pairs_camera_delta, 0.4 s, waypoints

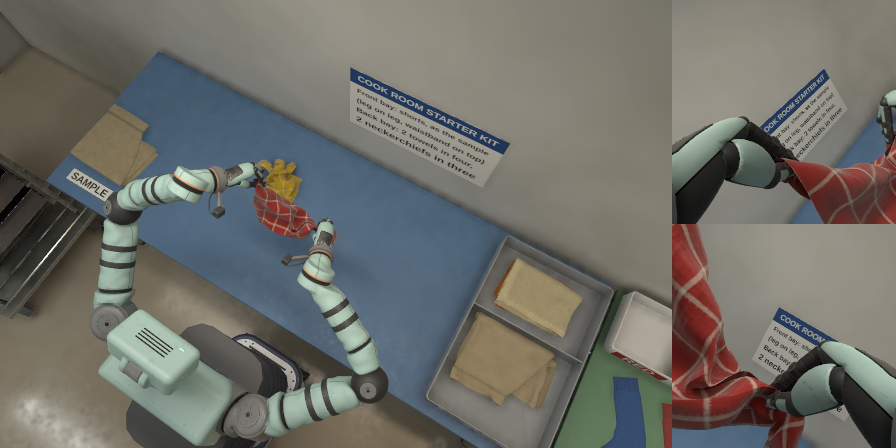R -43 11 1328, -14 -13 98, 42 -91 -6, 0, tips 13 32 105, 18 44 106, 4 44 107. L -194 -102 1239, 37 27 89, -69 72 7, 0, tips 13 -41 103, 19 -44 106, 3 -39 103. Base. Camera 1707, -2 -34 -94

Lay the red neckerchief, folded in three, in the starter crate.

R: position x=+0 y=+3 z=+5 rotation rx=+0.1 ry=-0.7 rz=+1.4 thumb thumb_x=+5 thumb_y=+38 thumb_z=-23 index index_x=-4 index_y=-25 index_z=-14 middle middle_x=+0 middle_y=-15 middle_z=-9 | L: position x=+5 y=-2 z=-8 rotation rx=+2.8 ry=-1.5 rz=+1.3 grip=+1 thumb thumb_x=+5 thumb_y=-29 thumb_z=-19 index index_x=-4 index_y=+24 index_z=-14 middle middle_x=+1 middle_y=+8 middle_z=-5 | base forward=+0 left=+0 turn_left=+0.0
